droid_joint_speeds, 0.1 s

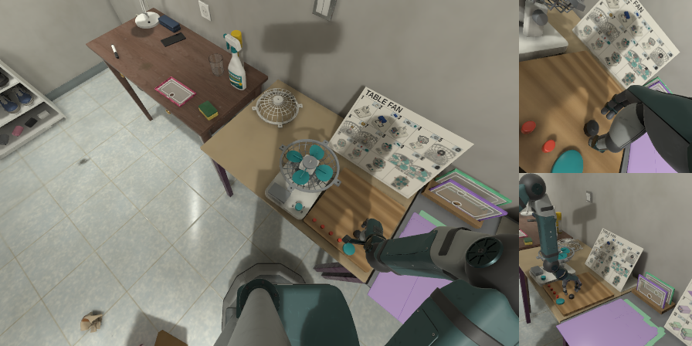R joints -52 51 127 -34 -2, 330 364 63, 1 -1 -100, 60 80 0, 46, tips 15 16 125, 21 77 126, 4 77 125. Torso joints 715. Base. Head 90 65. Camera -60 234 884, 0 42 -91, 100 0 0

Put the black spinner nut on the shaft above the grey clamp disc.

[0.00, 0.00, 0.00, 0.00, 0.00, 0.52, 0.000, 0.000, 0.000, 0.000, 0.000, 0.000, 0.000, 0.000, 0.000, 0.000, 0.000, 0.000, 0.00, 0.00, 0.00]
